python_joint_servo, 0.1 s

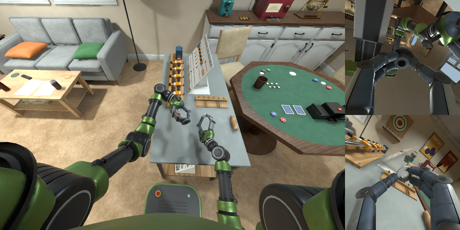R joints 1 -23 118 53 -39 -8, 540 -169 905, 99 2 15, -9 -73 68, 20, tips 0 -17 144, 12 21 146, -12 20 147. L joints -10 33 65 82 -108 -162, 473 -36 983, -91 -40 1, 39 -88 -28, 22, tips 0 21 145, 12 -16 146, -12 -20 146. Torso joints 548. Base. Camera 105 4 1543, 57 4 -82, 6 -100 0
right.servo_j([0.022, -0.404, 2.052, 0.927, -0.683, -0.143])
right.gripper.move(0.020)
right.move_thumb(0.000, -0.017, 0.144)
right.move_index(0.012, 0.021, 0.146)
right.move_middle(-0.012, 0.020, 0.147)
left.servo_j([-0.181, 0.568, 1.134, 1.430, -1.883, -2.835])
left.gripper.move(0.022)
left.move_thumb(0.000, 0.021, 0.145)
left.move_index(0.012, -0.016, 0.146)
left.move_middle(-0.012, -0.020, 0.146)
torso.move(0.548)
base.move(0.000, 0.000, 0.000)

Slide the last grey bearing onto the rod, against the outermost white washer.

right.servo_j([0.053, -0.411, 1.990, 1.075, -0.701, -0.338])
right.gripper.move(0.005)
right.move_thumb(0.000, -0.011, 0.143)
right.move_index(0.012, 0.014, 0.144)
right.move_middle(-0.012, 0.013, 0.144)
left.servo_j([-0.183, 0.569, 1.133, 1.429, -1.883, -2.834])
left.gripper.move(0.006)
left.move_thumb(0.000, 0.015, 0.144)
left.move_index(0.012, -0.012, 0.145)
left.move_middle(-0.012, -0.015, 0.144)
